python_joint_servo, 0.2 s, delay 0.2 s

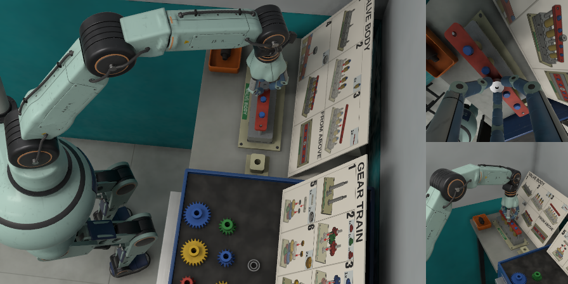R joints 9 25 74 2 71 88, 544 -81 107, 1 0 -100, -12 -99 0, 19, tips 0 -18 145, 16 8 146, -15 10 146. Torso joints 203. Base. Camera 170 -748 1458, 13 39 -91, 92 -40 -4
arm.servo_j([0.152, 0.432, 1.284, 0.032, 1.241, 1.531])
arm.gripper.move(0.019)
arm.move_thumb(0.000, -0.018, 0.145)
arm.move_index(0.016, 0.008, 0.146)
arm.move_middle(-0.015, 0.010, 0.146)
torso.move(0.203)
base.move(0.000, 0.000, 0.000)

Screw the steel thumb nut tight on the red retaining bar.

arm.servo_j([0.152, 0.431, 1.282, 0.030, 1.244, 1.660])
arm.gripper.move(0.004)
arm.move_thumb(0.000, 0.001, 0.136)
arm.move_index(-0.012, -0.002, 0.129)
arm.move_middle(0.007, -0.008, 0.130)
